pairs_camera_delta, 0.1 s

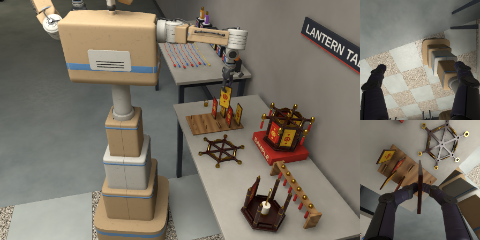R 268 -174 1683, -4 79 61, -64 44 -62, 0, tips 0 -9 145, 0 7 146. L -577 -531 1724, -3 79 62, 100 5 -2, 126, tips 0 75 146, 0 -74 147. Base. Camera 1231, 2 -79 -62

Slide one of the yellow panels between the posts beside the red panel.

R: position x=+0 y=-1 z=+1 rotation rx=+0.0 ry=+0.1 rz=+0.1 thumb thumb_x=+0 thumb_y=+20 thumb_z=-11 index index_x=+0 index_y=-28 index_z=-18 | L: position x=-1 y=+0 z=+1 | base forward=-2 left=-1 turn_left=-0.3
